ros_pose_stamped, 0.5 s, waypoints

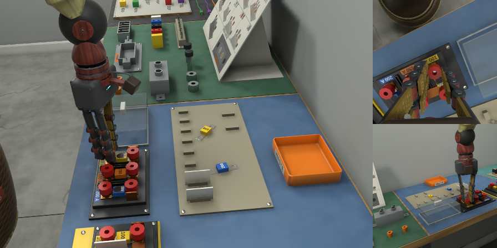R 409 129 56, 0 0 -100, 17 99 0, 23. Camera 696 -511 583, -15 81 -57, 99 15 -4
pose: {position: {x: 0.4092, y: 0.1291, z: 0.0556}, orientation: {x: 0.083, y: 0.997, z: -0.001, w: 0.002}}
gripper: {position: 0.0230}

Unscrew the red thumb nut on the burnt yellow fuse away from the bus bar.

pose: {position: {x: 0.4081, y: 0.1294, z: 0.0557}, orientation: {x: 0.143, y: 0.990, z: -0.002, w: -0.001}}
gripper: {position: 0.0380}
